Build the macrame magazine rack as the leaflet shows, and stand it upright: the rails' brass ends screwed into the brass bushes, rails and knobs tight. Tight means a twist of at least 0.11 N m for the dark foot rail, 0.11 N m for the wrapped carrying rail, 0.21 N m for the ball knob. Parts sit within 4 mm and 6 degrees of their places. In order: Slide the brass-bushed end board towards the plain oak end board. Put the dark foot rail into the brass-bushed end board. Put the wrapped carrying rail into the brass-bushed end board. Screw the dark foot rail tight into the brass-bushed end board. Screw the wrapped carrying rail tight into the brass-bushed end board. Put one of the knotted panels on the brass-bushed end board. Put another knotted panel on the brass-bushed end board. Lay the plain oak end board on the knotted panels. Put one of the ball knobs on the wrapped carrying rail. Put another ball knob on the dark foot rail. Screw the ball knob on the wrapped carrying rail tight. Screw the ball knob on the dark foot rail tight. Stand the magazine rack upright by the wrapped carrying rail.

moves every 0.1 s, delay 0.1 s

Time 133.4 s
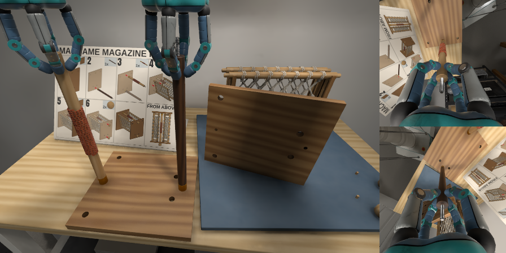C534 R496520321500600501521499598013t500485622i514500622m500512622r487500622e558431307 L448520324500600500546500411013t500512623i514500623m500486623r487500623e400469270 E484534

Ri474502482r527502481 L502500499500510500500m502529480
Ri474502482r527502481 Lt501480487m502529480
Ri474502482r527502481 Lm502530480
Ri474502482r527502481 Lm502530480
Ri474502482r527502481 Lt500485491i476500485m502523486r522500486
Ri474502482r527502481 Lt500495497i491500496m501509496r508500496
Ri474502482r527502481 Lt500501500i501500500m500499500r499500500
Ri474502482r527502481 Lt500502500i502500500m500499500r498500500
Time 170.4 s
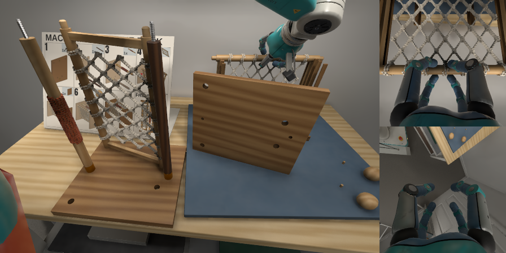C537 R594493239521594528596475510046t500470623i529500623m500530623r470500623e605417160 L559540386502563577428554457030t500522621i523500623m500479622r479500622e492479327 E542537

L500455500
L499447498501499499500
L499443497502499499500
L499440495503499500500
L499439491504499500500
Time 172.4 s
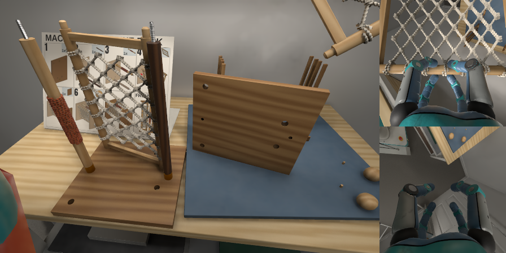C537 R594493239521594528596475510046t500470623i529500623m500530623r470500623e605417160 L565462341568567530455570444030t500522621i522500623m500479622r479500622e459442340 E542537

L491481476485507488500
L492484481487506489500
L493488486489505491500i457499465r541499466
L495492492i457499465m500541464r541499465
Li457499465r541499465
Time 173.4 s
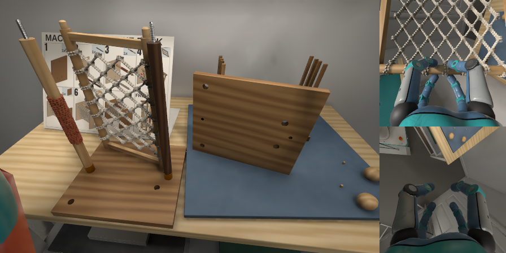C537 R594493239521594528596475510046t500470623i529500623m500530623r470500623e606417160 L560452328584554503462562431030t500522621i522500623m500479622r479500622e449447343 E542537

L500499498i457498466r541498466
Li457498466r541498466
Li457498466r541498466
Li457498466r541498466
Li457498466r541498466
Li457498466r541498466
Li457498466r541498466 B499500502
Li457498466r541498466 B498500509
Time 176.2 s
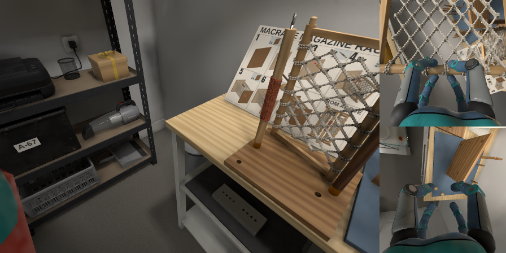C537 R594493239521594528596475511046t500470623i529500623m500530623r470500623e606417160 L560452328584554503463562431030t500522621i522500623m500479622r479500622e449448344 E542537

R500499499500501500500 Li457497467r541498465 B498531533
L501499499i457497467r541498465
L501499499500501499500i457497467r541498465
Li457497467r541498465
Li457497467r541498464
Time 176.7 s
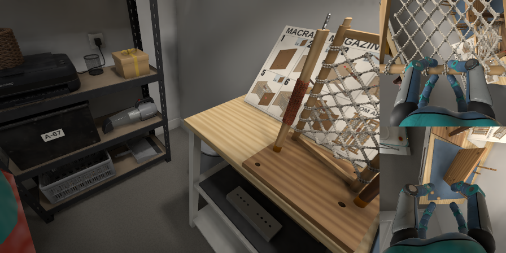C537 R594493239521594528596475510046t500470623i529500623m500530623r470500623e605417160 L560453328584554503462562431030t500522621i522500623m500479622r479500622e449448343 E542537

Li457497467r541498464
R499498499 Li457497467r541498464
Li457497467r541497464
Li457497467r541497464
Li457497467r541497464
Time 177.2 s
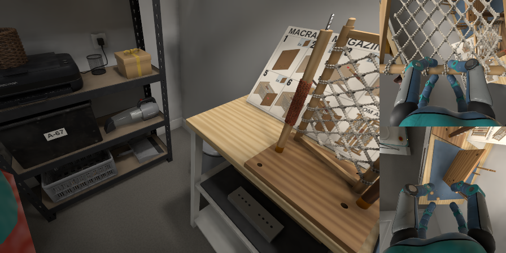C537 R594493239521594528596475510046t500470623i529500623m500530623r470500623e605417160 L560452328584554503462562431030t500522621i522500623m500479622r479500622e449448343 E542537

Li457497467r541497464 B500500500
Li457497467r541497464 E488498
Li457497467r541497464 E463494
R500499497500501500500 L503498496i457497467r541497464 E429488
R503500497 L506499498499501500500i457497467m500541461r541497464 E397483
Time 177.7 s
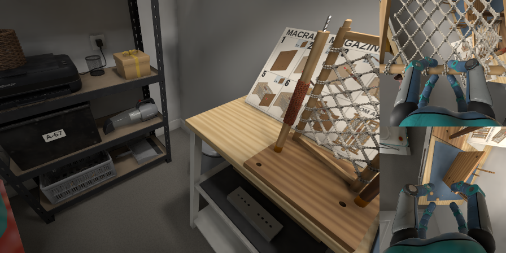C536 R593493243520594529596475515046t500470623i529500623m500530623r470500623e609417165 L555452331584554507466562430030t500522621i522500623m500479622r479500622e444448341 E539537

R500498497 L501498498i457497467r541497464 E373478
R497497498 L495497497500500499500i457497467r541497464 E362476
R497498500 L494497498i457497467r541497464 E364477
R499499502500499500500 Lt500474484i457497468r541497464 E379480
L499499501i457497468r541497464 E406484
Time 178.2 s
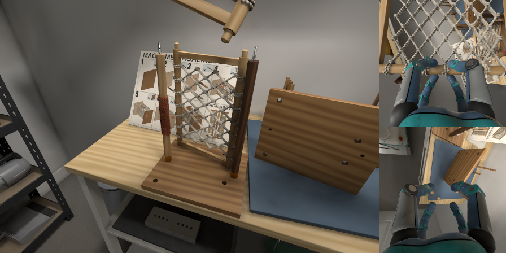C530 R565495295499594535568475569046t500470623i529500623m500530623r470500623e625420242 L483455342564554555515562423030t500522621i522500623m500479622r479500622e387450284 E502530

R500499499 Li457497468r541497464 E442490
Li457497468r541497464
Li457497467r541497464
Li457497468r541497464
Li457497468r541497464
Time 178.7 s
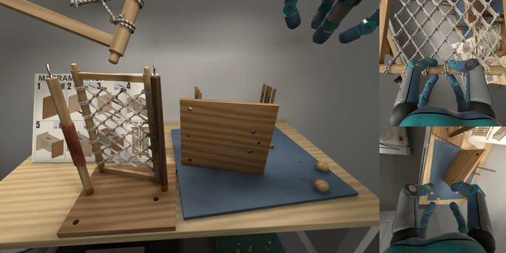C527 R539497312487594533541475588046t500470623i529500623m500530623r470500623e613421281 L446456330542554573539562432030t500522621i522500623m500479622r479500622e374452243 E483527

Li457497468r541497464
Li457497468r541497464
L500499498i457497468r541497464
L495508496502503497500i457497468r541497464
L490519493505507495500i457497468r541497464
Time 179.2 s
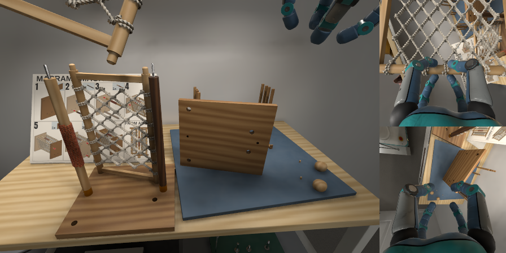C527 R539497313487594532541475588046t500470623i529500623m500530623r470500623e613421282 L445456330542554573539562432030t500522621i522500623m500479622r479500622e374452243 E483527

L486530491507509493500i457497468r541497464
L487538491508509491500i457497468r541497464
L489548492509507490500i457497468r541497464
L491555493509505490500i457497468m500542460r541497464
L492558492508502492500i457497468r541497464
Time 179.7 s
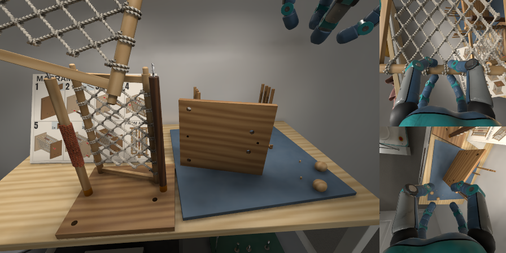C527 R539497313487594532541475588046t500470623i529500623m500530623r470500623e613421282 L440475326558538572538565435030t500522621i522500623m500479622r479500622e365469231 E483527

L492558491508499493500i457497468r541497464
L493559487508497494500i457497468r541497464
L492558483507495494500i457497468r541497464
L491554479507493494500i457497468r541497464
L490549477507490494500i457497468r541497464
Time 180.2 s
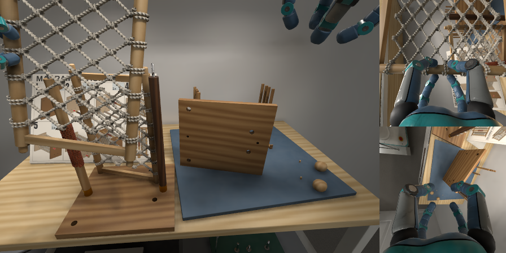C527 R539497313487594532541475588046t500470623i529500623m500530623r470500623e613421282 L435507321560519578548569446030t500522621i522500623m500479622r479500622e363494218 E483527

L491547474507488495500i457496468r541497464
L491546472507485495500i457496468r541497464
L494544477507484495500t500474485i457496468r541497464
L501544489506485498500i457496468r541497464
L510538504504489500500i457496468r541497464
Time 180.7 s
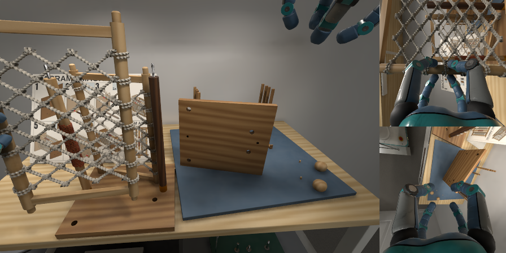C527 R539497313487594532541475588046t500470623i529500623m500530623r470500623e613421282 L429532308540503591565570469030t500522621i522500623m500479622r479500622e382532192 E483527

L517529515502494500500i457496468r541497464
L519521517i457496468r541497464
L515517512500500499500i457496468r541497464
L510512506i457496468r541497464
Li457496468r541497464
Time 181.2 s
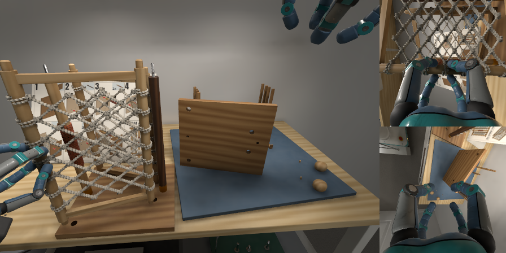C527 R539497313487594532541475588046t500470623i529500623m500530623r470500623e613421282 L436548314530500595567571479030t500522621i522500623m500479622r479500622e400545193 E483527

Lt500475485i457496468r541497464
L500498499500500499500i457496468m500542459r541497464
Li457496468r541497464
Li457496468r541497464
Li457496468r541497464
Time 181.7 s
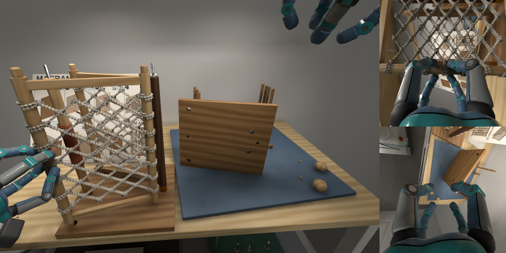C527 R539497313487594532541475588046t500470623i529500623m500530623r470500623e613421282 L437550314530500595567571478030t500522621i522500623m500479622r479500622e402545194 E483527

L499498499i457496468r541497464
Li457496468r541497463
Li457496468r541497463
Li457496468r541497463
Li457496468r541497464
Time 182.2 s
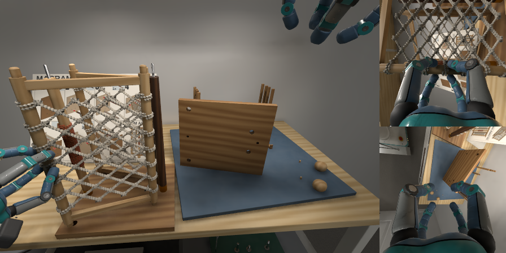C527 R539497313487594532541475588046t500470623i529500623m500530623r470500623e613421282 L437550314530500595567571478030t500522621i522500623m500479622r479500622e401545194 E483527

L500498500501500499500i457496468r541497464
L500498500502499499500i457496469r541497464
L499498500502499499500i457496469r541497464
L499499501502499499500i457496469r541497464
L499499501502499498500i457496468r541497463
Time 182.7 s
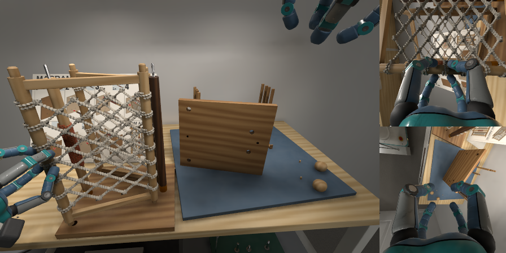C527 R539497313487594532541475588046t500470623i529500623m500530623r470500623e613421282 L437550315529499596568571480030t500522621i522500623m500479622r479500622e402546194 E483527

L500498500502498498500i457496468r541497463
L500498500502499499500i457496468r541497463
L500500500502499499500i458496468r541497463
L499502500i458496468r541497463
L500503500i458496468r541497463
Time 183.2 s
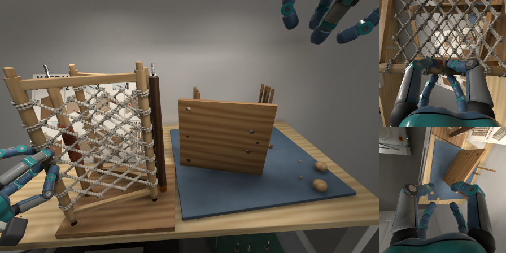C527 R539497313487594533541475588046t500470623i529500623m500530623r470500623e613421282 L436550315527495596569570484030t500522621i522500623m500479622r479500622e404546194 E483527

L501503499i458496468m500542458r541497463
L501503499i458496468r541497463
L500503499i458496468r541497463
L500505500t500475486i458496469r541496464
L500506500i458496469r541496464
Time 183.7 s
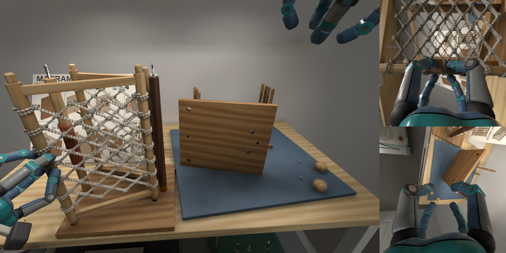C527 R539497313487594533541475588046t500470623i529500623m500530623r470500623e612421282 L436552315527494596570570485030t500522621i522500623m500479622r479500622e404547194 E483527

L500505500i458496469r541496464
L500501500i458496469r541496464
L500500499i458496469r541496464
Li458496469r541496464
Li458496469r541496464
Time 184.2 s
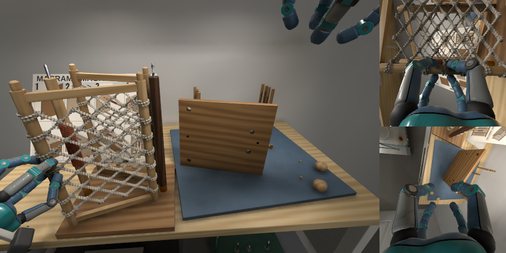C527 R539497313487594533541475588046t500470623i529500623m500530623r470500623e613421282 L436555315527495596569570484030t500522621i522500623m500479622r479500622e404546194 E483527

Li458496469r541496464
L500499500500500500500t500480489i464498477m500537468r536498473
Lt500492497i484498494m500517491r516498493
L500498499t500501500i501500500m500499500r499500500
Lt500502500i502500500m500498500r498500500
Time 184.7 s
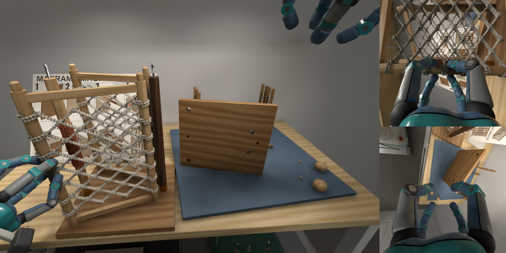C527 R539497313487594533541475588046t500470623i529500623m500530623r470500623e613421282 L436555315527495596569570484030t500522621i523500624m500479622r479500622e403546195 E483527

Lt500503500i503500500m500497500r497500500
Lt500503500i503500500m500496500r497500500
hold
Lr498500500
Lt500499500
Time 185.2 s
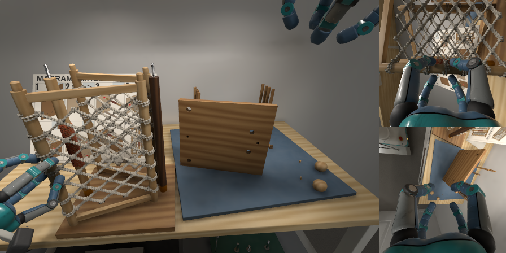C527 R539497313487594533541475588046t500470623i529500623m500530623r470500623e613421282 L436555315527495596569570484039t500527622i527500624m500474622r474500622e404546194 E483527

Li501500499m500499500r499500500
Lt500500501i504500499m500497500r498500500
hold
Lt500501500i503500500
Li501500500
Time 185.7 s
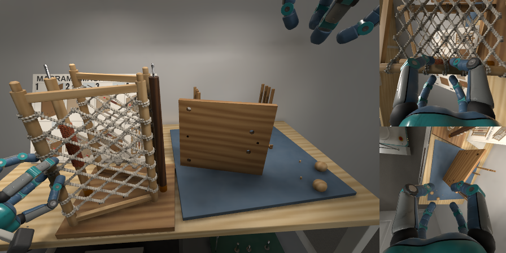C527 R539497313487594533541475588046t500470623i529500623m500530623r470500623e613421282 L436555315527495596569570484042t500527622i530500623m500471623r472500622e404546194 E483527

L500499499
Lt500501500r499500500
Lt500502501
Lr499500501
hold
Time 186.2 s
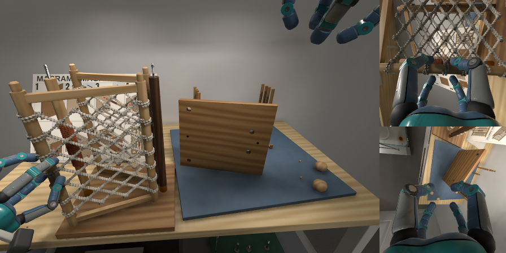C527 R539497313487594533541475588046t500470623i529500623m500530623r470500623e613421282 L436555315527495596569570484044t500528622i531500623m500471623r471500622e404546194 E483527

Lm500499501
Lt500501500
R499501504499498500500t500499500i501500500m500501500r499500500 L499495496t500501500i499500500m500500501
R497507513497494500500 L498487489t500500501m500501500
R495513523494490500500 L495481485498500497500t500499500
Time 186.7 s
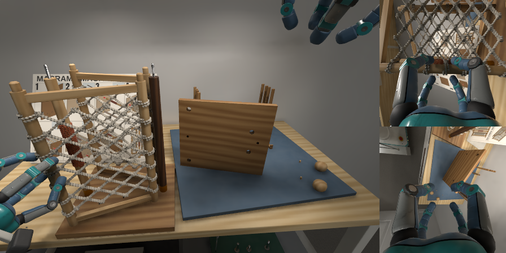C527 R539497313487594532540476588046t500470623i529500623m500530623r470500623e612422282 L436554315527495596569570484047t500530623i531500623m500470624r470500623e403546194 E483527

R494518530493486500500i501500500 L490479484494500490500
R493522537495482501500 L484485483489500480500
R494525542497478503500 L480500481484500470500
R495528545498474505500e491526524 L479511479481500463500t500501500e484488480
R495530547501470507500e491531524 L479515479480499460500
